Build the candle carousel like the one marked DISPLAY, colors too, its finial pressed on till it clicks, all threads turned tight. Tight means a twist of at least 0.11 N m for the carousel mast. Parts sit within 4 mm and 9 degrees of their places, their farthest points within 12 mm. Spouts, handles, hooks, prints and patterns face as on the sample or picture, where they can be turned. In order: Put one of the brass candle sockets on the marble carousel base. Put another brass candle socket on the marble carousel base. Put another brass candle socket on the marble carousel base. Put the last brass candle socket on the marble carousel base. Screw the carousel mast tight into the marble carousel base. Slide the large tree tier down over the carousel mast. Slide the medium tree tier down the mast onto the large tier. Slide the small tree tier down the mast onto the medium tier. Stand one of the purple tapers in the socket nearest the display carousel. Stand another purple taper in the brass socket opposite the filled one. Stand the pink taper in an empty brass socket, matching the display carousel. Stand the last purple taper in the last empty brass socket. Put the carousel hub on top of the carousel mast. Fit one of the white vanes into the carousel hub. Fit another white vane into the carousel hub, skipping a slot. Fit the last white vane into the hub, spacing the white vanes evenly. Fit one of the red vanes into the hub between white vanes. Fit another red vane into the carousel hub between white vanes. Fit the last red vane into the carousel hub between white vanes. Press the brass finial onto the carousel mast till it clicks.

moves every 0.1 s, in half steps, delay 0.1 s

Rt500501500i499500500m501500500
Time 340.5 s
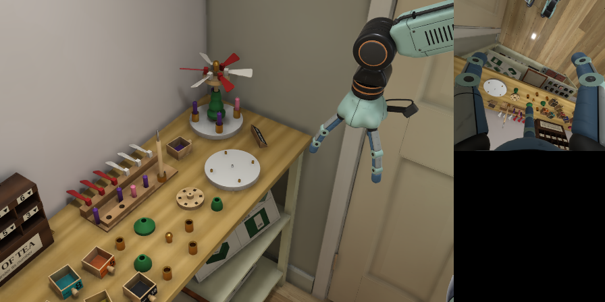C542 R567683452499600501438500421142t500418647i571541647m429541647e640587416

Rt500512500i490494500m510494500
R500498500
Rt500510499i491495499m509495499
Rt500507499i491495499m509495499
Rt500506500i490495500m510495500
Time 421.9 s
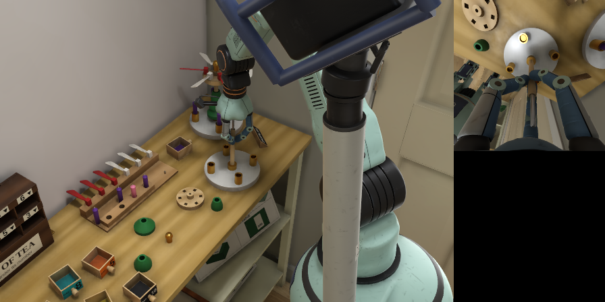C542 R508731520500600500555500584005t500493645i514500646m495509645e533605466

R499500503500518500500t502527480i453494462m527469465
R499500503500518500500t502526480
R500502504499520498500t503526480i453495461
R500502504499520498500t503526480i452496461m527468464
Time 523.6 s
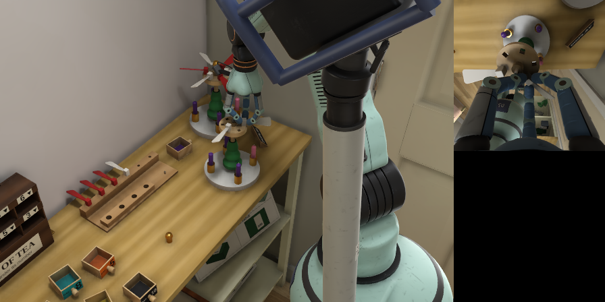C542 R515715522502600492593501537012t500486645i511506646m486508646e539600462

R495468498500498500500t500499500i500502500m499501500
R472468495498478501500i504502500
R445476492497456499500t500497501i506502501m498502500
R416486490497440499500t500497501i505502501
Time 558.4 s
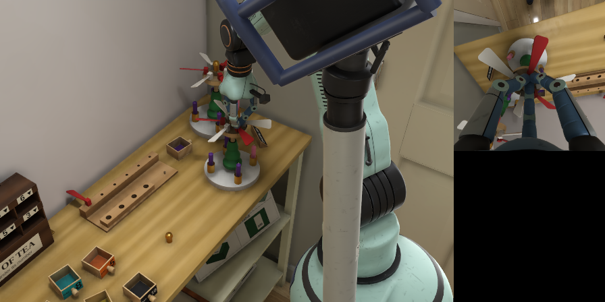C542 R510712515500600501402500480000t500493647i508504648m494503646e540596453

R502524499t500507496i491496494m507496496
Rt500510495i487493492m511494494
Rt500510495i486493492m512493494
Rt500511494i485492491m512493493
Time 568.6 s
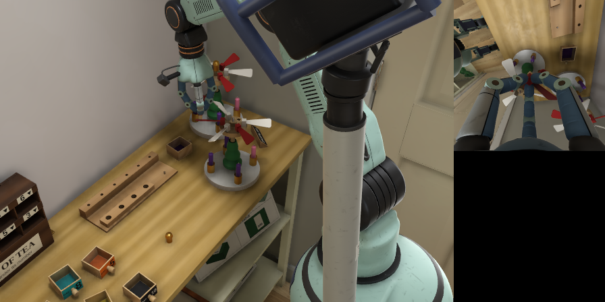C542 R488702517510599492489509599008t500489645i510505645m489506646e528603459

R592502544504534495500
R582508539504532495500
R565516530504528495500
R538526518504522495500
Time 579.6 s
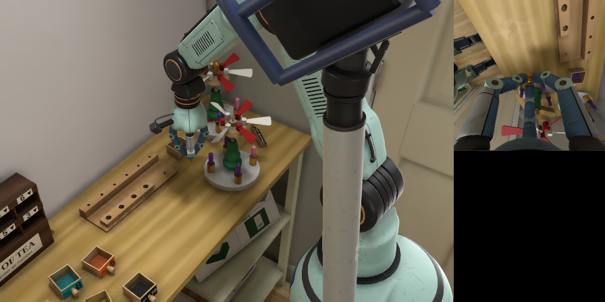C542 R480717495499600500490500600010t500488646i512507646m489507646e528599449

R530444566501530497500
R537454562500532500500
R551462561500528500500
R566472559502522499500
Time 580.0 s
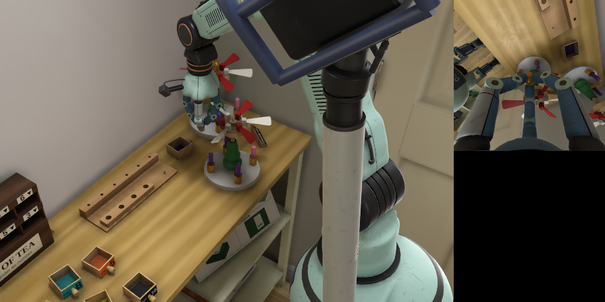C542 R488706509500600500513500599010t500488646i512507646m489507646e533597451

R574486553502520499500t500524485i470482476m529483476
R575498543500520500500t500521487i473484479m526484479
R558504529500516500500t500522486i472483478m527483478
R538504518501510497500
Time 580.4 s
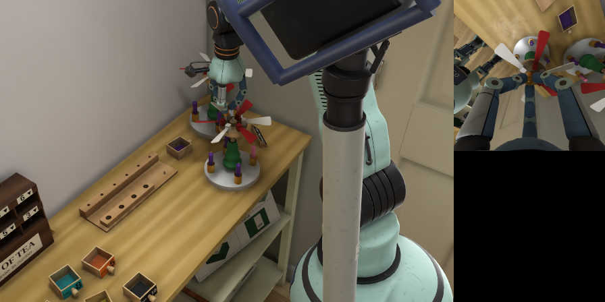C542 R504703520499600500528501596010t500488646i512507646m489507646e538596453

R517504506501506497500t500524485i470482476m529483476
R505502502t500519489i476485482m523486482
Ri476485483m523486483
hold
hold
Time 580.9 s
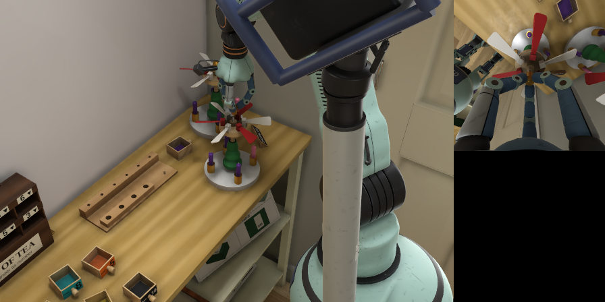C542 R508704521500600500532500595011t500488646i512507646m489507646e540596454

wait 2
R498510501
R498520501
R498522501
R500522500
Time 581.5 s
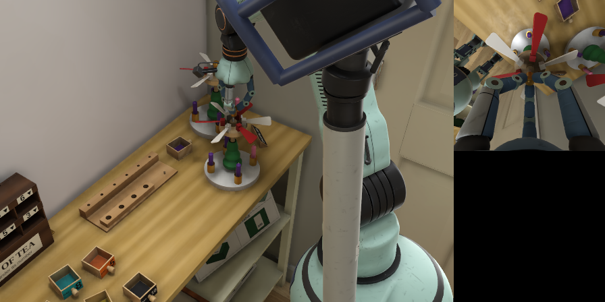C542 R507706521500600500532500595011t500488646i512507646m489507646e539597455

R500518500
R500514500
R500508500
Rt500520488i474484481m525485481
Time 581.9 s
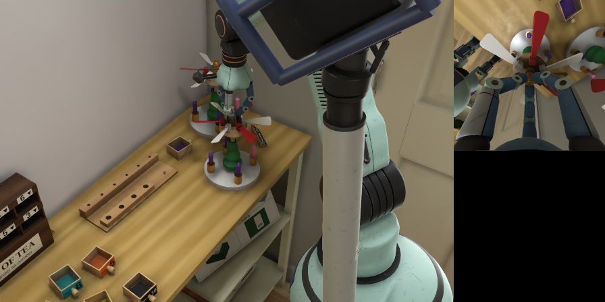C542 R507710521500600500532500595011t500487646i512507646m489507646e538598457

R500506500t500523486i471483477m528483477
Rt500525484i469481474m530482474
Rt500526483i467481472m532481472
hold
Rm531481472
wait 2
R500510500
R500516500
R500522500
R500528500
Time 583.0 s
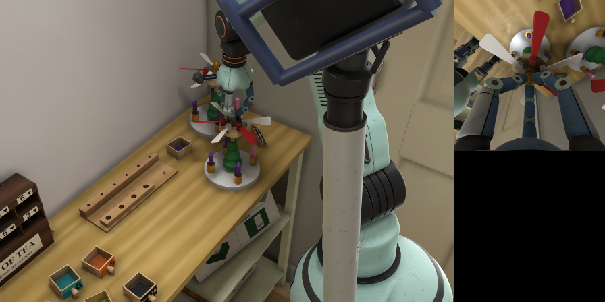C542 R507710521500600500532500595010t500488646i512507646m489507645e538598457

R500530500t500526482m531481473
R500530500
hold
hold
R502520499
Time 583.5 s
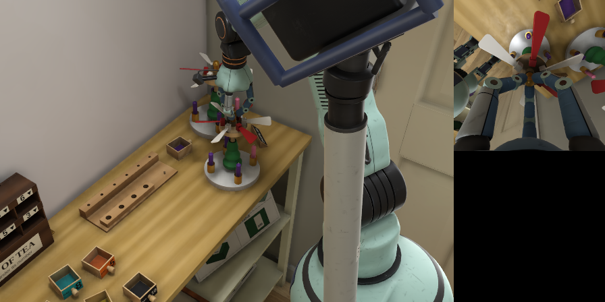C542 R507710521500600501532499595010t500488645i512507645m489507645e538598457

R502510499
R500504500
R500498500
R500496500
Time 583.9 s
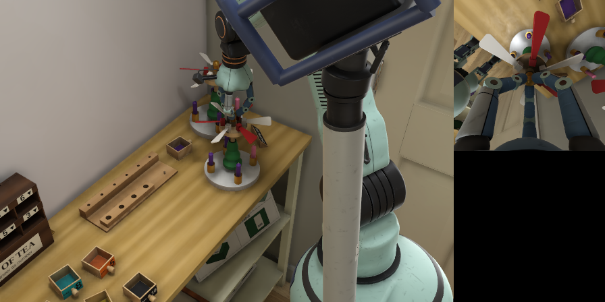C542 R507710521500600500532500595010t500488645i512506645m489507645e538598457

R500494500
hold
R500494500
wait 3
Rt500514493i482490489m517490489
R502492499t500501500i499500500m501500500
Rt500498500i502501500m498501500
Rt500497499i503502499m497502499
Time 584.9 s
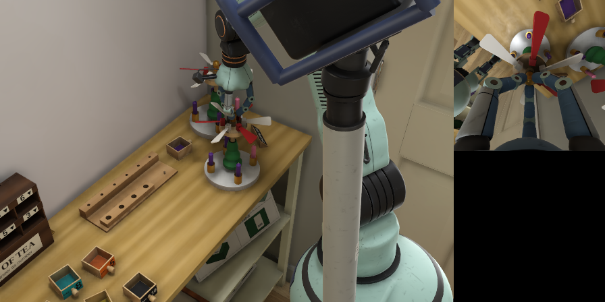C542 R507710521500600500532500595012t500486646i512507646m488507646e538598457

R500498500t500496499i503502499m497502499
Ri504502500
Rt500496501i503502501m497502501
Rt500497501i503502501m497501501
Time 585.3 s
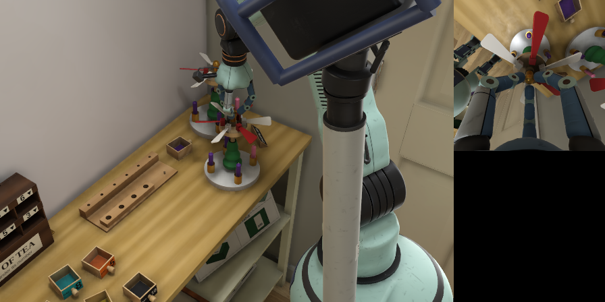C542 R507709521500600500532500595020t500482645i516509646m485509645e538598456

Rt500497501m497501501
hold
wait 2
R500500500500504500500t500493500i506503500m494503500
R500500500500510500500
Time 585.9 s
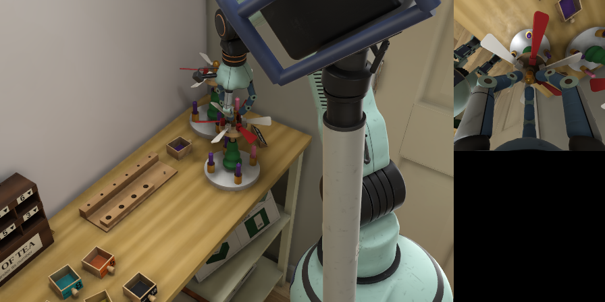C542 R507709521500600500532500595027t500479646i519511646m482511646e538598457

R500500500500516500500
R500500500500520500500
R503500501500518500500
R503500501500514500500
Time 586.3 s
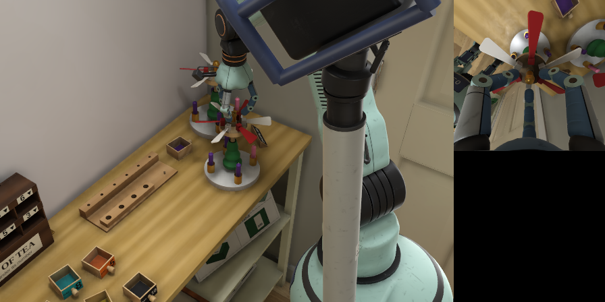C542 R507709521500600500542500591039t500472646i524514646m476513646e538598457

R500500500
hold
hold
hold
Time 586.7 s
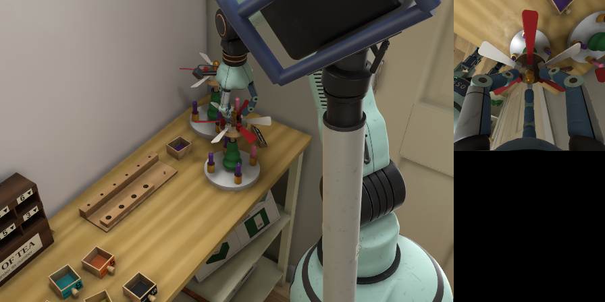C542 R507709521500600500547500588040t500472646i524514646m476514646e538598457

R500504500
R500510500
R500512500
R500510500
R500510500
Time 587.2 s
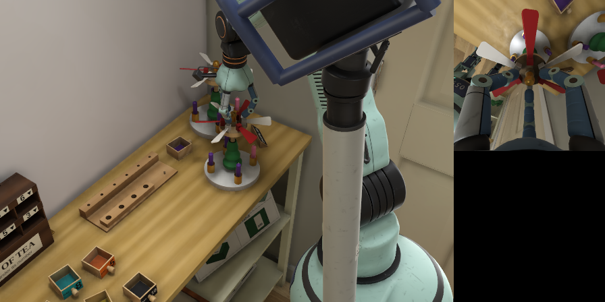C542 R507711521500600500547500588040t500472646i524514646m476514646e538598457

R500510500
R500506500500502500500
R500504500500504500500
R500504500500506500500t500500501m500501501
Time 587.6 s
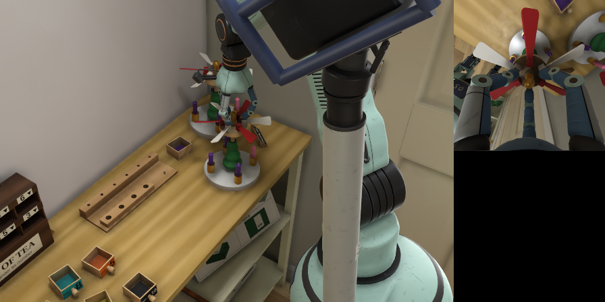C542 R507712522500600500548500588040t500472646i524514646m476514646e538599458

R500502500500506500500
R500498500i500501501
R500494500
R500490500
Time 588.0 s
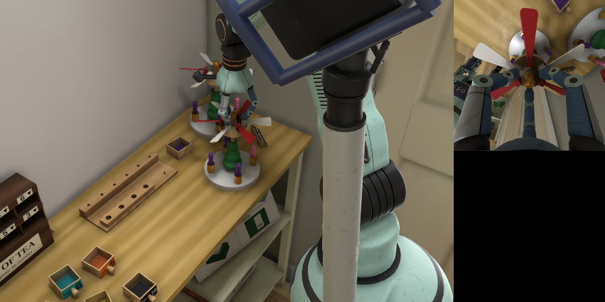C542 R507712522500600500551500586040t500472647i524514647m476514647e538598458

R502490499
R500494500
hold
hold
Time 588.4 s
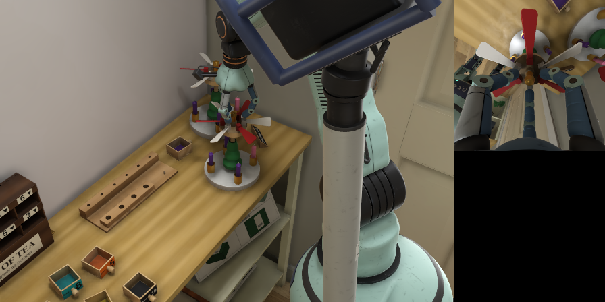C542 R507710521500600500551500586041t500472647i524514647m476514647e538598457

hold
R502482499
R503464494t500495500i504502500m496502500
R513452474t500485500i513507500m487507500
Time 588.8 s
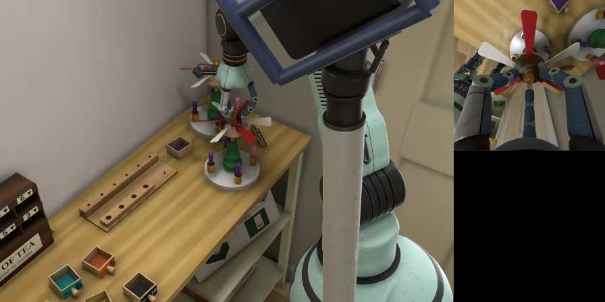C542 R507708521500600500551500586041t500472647i524514647m476515647e539597456

R524448454
R533442437i509505499
R535442432
R528456445
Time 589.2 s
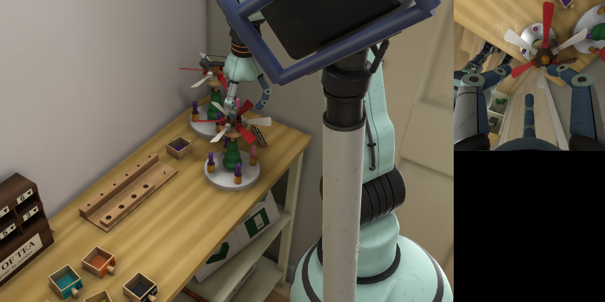C542 R513696511500600501551500586069t500457647i537521647m463521647e545591444

R519472464
R509486483
hold
R500500500
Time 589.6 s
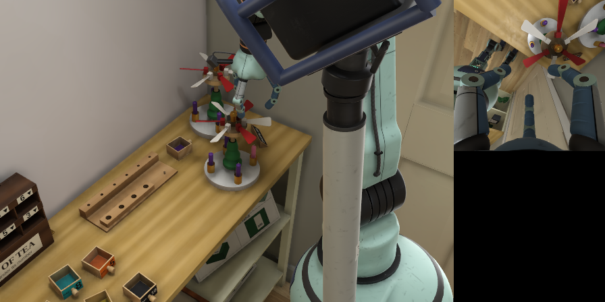C542 R516690504500600500551500586070t500457647i537522646m463522647e550588434

hold
hold
hold
hold
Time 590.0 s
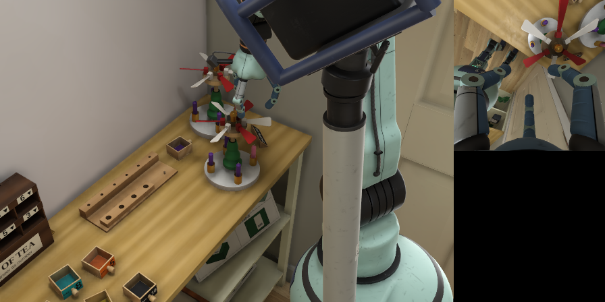C542 R516690504500600500551500586070t500457647i537522646m463522647e550588434

hold
hold
hold
hold
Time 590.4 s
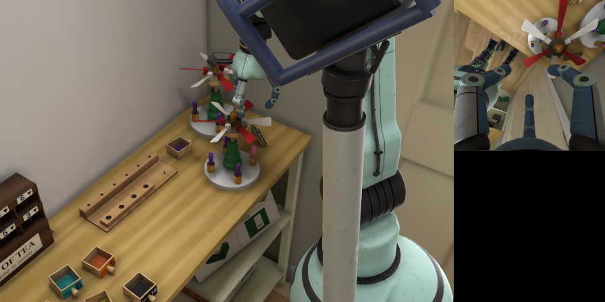C542 R516690504500600500551500586070t500457647i537522646m463522647e550588434

done
